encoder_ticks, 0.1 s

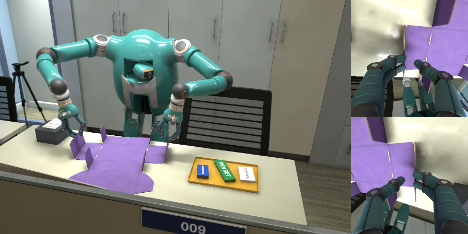R joints 88 61 -79 85 -78 67 -56, 541 -196 95, -1 25 -97, 9 -96 -25, 17, tips 0 -19 145, 12 15 145, -12 15 145. L joints 61 61 -43 97 -98 83 -41, 501 226 95, 3 -24 -97, 10 -96 24, 16, tips 0 19 145, 12 -15 145, -12 -15 145. Torso joints 452. Base. Camera 1747 442 762, -90 -13 -41, -15 99 2
3048,2738,1149,3011,1155,2816,1412,17,0,-19,145,12,15,145,-12,15,145,2747,2739,1563,3156,934,2998,1585,16,0,19,145,12,-15,145,-12,-15,145,452,0,0,2048

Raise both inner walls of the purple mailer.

3065,2710,1141,3026,1147,2805,1458,13,0,-18,145,12,11,144,-12,11,144,2769,2702,1549,3159,917,3000,1622,12,0,19,145,12,-10,144,-12,-11,144,450,0,0,2048
